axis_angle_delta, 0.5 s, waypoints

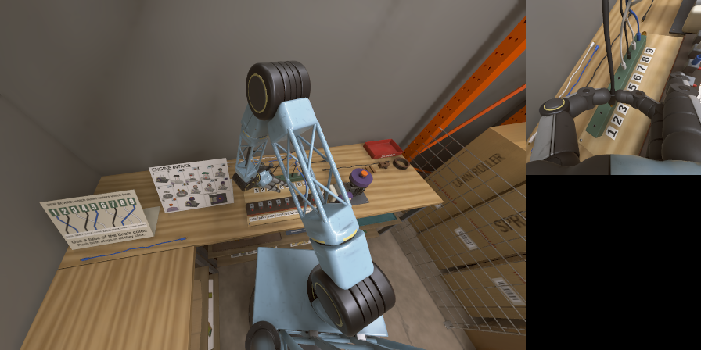R 643 188 181, 62 -47 -63, -75 -60 -30, 6, tips 0 -17 157, 30 101 174, 0 12 160, -30 102 174. Base. Head 3 53. Camera 14 207 1004, 60 3 -80, 5 -100 0

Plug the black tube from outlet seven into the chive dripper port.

position: -9.3 -8.8 -1.8; rotation: -0.94 -0.26 0.23 29.8; gripper: 0.0; thumb: 0.0 1.4 -0.9; index: 0.0 0.7 -0.5; middle: 0.0 -2.3 -1.5; ring: 0.0 0.6 -0.4
base: 0.0 0.0 0.0
